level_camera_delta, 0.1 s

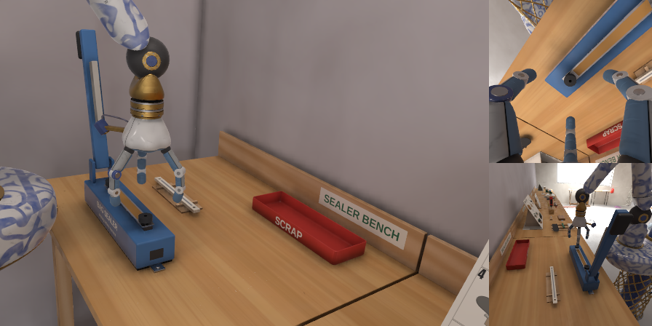R -163 348 777, -1 100 -1, 65 1 76, 113, tips 0 -66 147, 55 32 147, -55 32 147. Base. Camera 490, 3 33 94, 100 -9 0

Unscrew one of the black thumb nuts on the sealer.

R500504500500550500485t500506500i491495500m509495500 B500500500
